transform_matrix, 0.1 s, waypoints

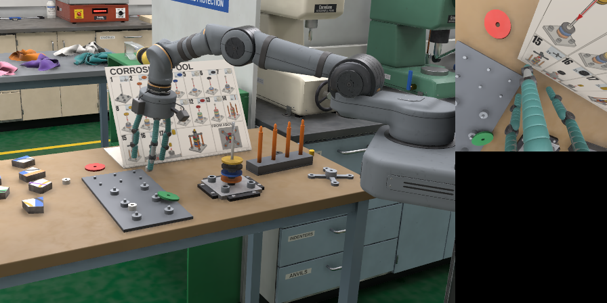R 775 -85 837, 16 -1 -99, 56 -82 10, 75. Camera -2 1298 1401, 34 -88 -32, -93 -37 3
matrix: 0.813 0.559 0.163 0.775 0.568 -0.823 -0.014 -0.085 0.126 0.104 -0.986 0.837; gripper: 0.075

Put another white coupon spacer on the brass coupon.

matrix: 0.814 0.558 0.163 0.776 0.567 -0.824 -0.014 -0.085 0.127 0.104 -0.986 0.820; gripper: 0.035
